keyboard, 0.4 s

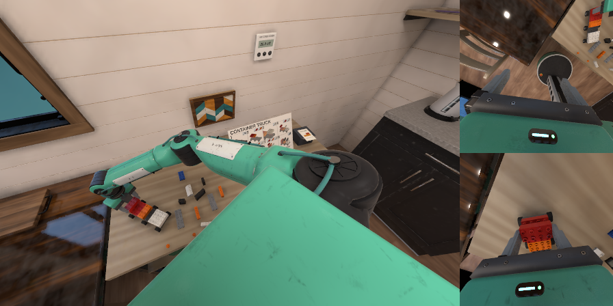R -468 715 303, 1 100 2, 37 -3 93, 63. L -499 298 -111, 0 100 0, 70 0 72, 110. Base. Head -46 49. Camera 798, 0 75 66, 100 0 0

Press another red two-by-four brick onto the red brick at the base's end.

R> a1 f6 x14
